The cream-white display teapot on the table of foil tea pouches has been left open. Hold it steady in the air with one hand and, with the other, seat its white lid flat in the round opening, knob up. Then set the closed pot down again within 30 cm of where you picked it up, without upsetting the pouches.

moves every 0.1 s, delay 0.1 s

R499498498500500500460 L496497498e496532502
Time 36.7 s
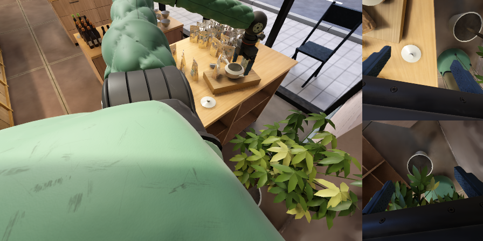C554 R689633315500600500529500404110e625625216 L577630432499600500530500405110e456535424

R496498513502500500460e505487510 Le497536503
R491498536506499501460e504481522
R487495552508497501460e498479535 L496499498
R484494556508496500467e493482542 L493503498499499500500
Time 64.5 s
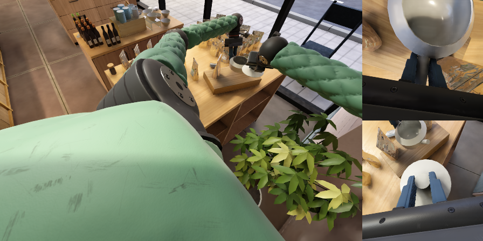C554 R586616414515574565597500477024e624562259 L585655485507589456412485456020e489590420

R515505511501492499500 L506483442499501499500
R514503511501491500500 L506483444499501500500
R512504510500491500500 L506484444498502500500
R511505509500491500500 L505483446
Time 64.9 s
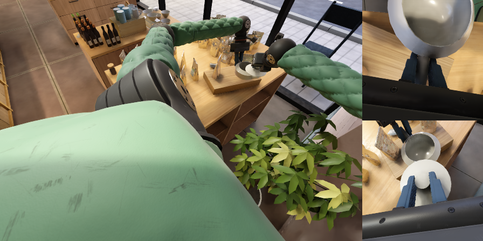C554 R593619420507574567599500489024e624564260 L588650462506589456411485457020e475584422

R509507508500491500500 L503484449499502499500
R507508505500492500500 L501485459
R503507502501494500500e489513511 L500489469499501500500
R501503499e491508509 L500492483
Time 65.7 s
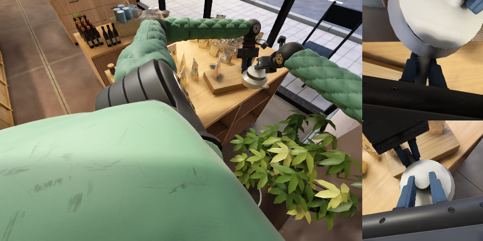C554 R598624424497574568600500504024e622569262 L590644438505589455410484460020e467578423

hold
R498497498
hold
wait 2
R499503497
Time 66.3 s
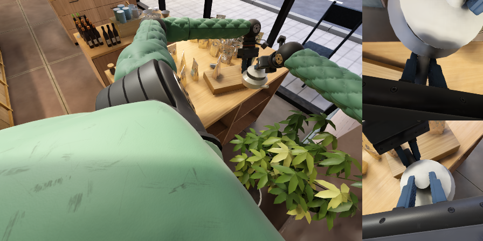C554 R598624424497574568600500504024e622569262 L590644438505589455410484460020e467578423

R499507496
R499509496
R499507497
R499505498
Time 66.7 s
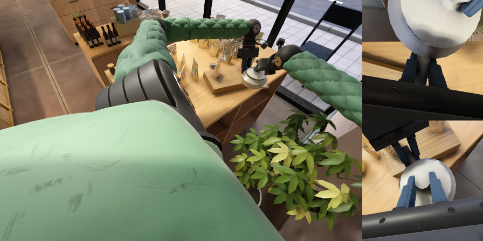C554 R597627424497574568600500504024e622571261 L591644438505589455410484460020e467578423

R498503498
hold
hold
R499498498500499500500
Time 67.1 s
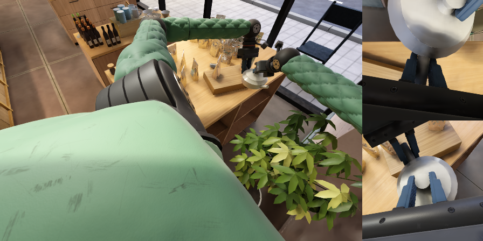C554 R597629424497574568600500504024e622572261 L590644438505589455410485460020e467578423

hold
R500498498500500500500
hold
R499498498
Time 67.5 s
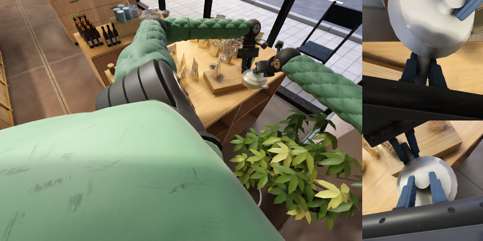C554 R598629424496574567600501505024e622572261 L590644438505589455410484460020e467578423

R498498498500500500518
hold
hold
L499497499499500499500
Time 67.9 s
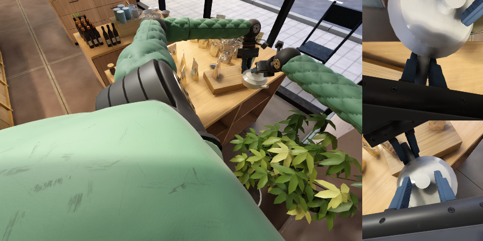C554 R597629424496574567600501505042e622572261 L590644438505589455410484460020e467578423

R499494498
R499486498
R498474497e495490509
R496463495e497484508
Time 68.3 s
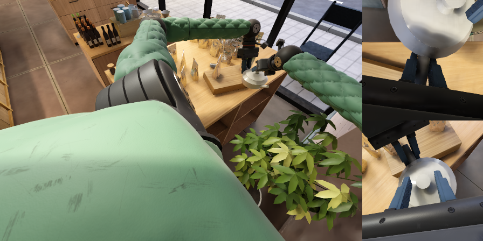C554 R597626424496574567600501505042e622571261 L591644438505589454410485460020e467578422

R490460488e501482503 L498498504
R479466478 L496501515
R472478470 L495505528499499500500
R469490468 L494508539
